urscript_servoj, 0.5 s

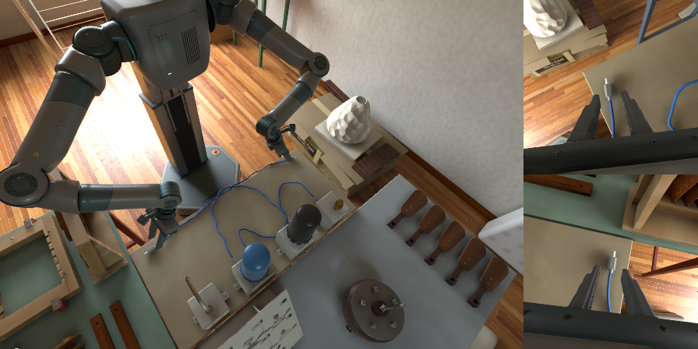R joints 68 58 -103 114 -127 93 156, 469 -454 60, -2 -47 -88, -100 3 0, 40. L joints 65 30 -98 111 -133 104 149, 533 212 62, 21 43 -88, 90 -43 0, 40. Torso joints 819. Base. Camera 901 -400 1017, -33 40 -85, 70 72 6
servoj([1.1876, 1.0180, -1.7901, 1.9906, -2.2134, 1.6222, 2.7267]) # right
rq_move(175) # right
servoj([1.1374, 0.5282, -1.7120, 1.9397, -2.3142, 1.8116, 2.6039]) # left
rq_move(176) # left
set_torso([0.819])
set_base([0.000, 0.000, 0.0000])

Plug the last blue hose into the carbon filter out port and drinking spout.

servoj([1.1760, 1.0275, -1.7879, 1.9793, -2.2126, 1.6078, 2.7355]) # right
servoj([1.1261, 0.5389, -1.7094, 1.9339, -2.3163, 1.8053, 2.6141]) # left
